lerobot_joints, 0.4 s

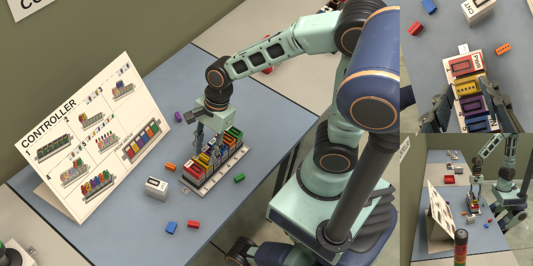R joints -26 0 -8 134 17 43 -84, 326 153 117, 1 21 -98, 100 0 0, 44. Torso joints 238. Base. Camera -149 742 1167, 40 -47 -79, -76 -65 0
{"j1.pos": -26.3, "j2.pos": 0.5, "j3.pos": -8.4, "j4.pos": 134.3, "j5.pos": 16.8, "j6.pos": 42.5, "j7.pos": -84.0, "grip.pos": 32, "t1.pos": 238.3, "forward.pos": 0.0, "left.pos": 0.0, "turn_left.pos": 0.0}

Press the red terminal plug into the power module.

{"j1.pos": -26.3, "j2.pos": -2.6, "j3.pos": -8.1, "j4.pos": 132.1, "j5.pos": 14.7, "j6.pos": 47.5, "j7.pos": -81.2, "grip.pos": 32, "t1.pos": 238.2, "forward.pos": 0.0, "left.pos": 0.0, "turn_left.pos": 0.0}
